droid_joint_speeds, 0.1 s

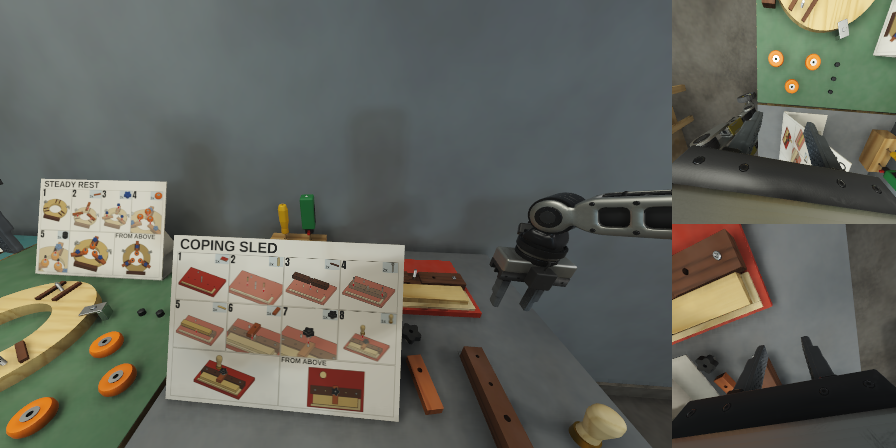R joints -2 109 -18 106 104 -67 38, 338 -479 111, 0 0 -100, -47 -88 0, 48. L joints 130 53 -111 86 -68 104 -88, 449 320 324, 0 0 -100, 87 -50 0, 58. Torso joints 444. Base. Head -17 29. Camera 127 -27 484, 84 -26 -48, -30 -96 0

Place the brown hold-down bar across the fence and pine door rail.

[0.15, -0.04, -0.09, 0.28, -0.15, 0.00, -0.84, 0.57, 0.00, 0.00, 0.00, 0.00, 0.00, 0.00, 0.00, 0.47, 0.000, 0.000, 0.000, 0.00, 0.00, 0.00]
